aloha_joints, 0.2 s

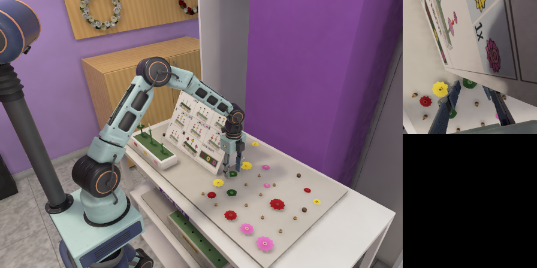R joints -10 42 -25 94 23 48 -112, 557 -75 44, 0 0 -100, 100 -5 0, 56. Torso joints 374. Base. Camera -136 -698 819, 55 65 -53, 75 -66 -4
[-0.172, 0.739, -0.438, 1.649, 0.394, 0.839, -1.956, 0.40, 0.374, 0.000, 0.000, 0.000]

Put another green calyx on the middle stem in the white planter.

[-0.172, 0.739, -0.437, 1.649, 0.394, 0.840, -1.955, 0.26, 0.374, 0.000, 0.000, 0.000]
